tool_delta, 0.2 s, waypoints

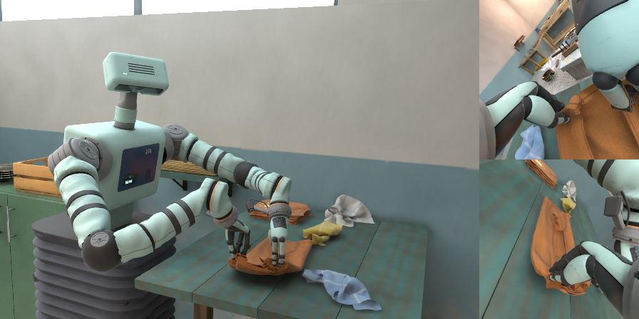R 3 449 1141, -4 100 -3, 79 5 61, 0, tips 12 33 105, 18 41 105, 4 44 105. L 108 448 1102, 0 100 -6, -7 6 100, 1, tips 13 -30 105, 18 -42 106, 4 -44 106. Base. Camera 1324, 0 16 99, 100 -3 0

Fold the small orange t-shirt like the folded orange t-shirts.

R501501497501500499500t507539475i497476485m500486492 L499501498500500501499t506458474i496528483m500514491
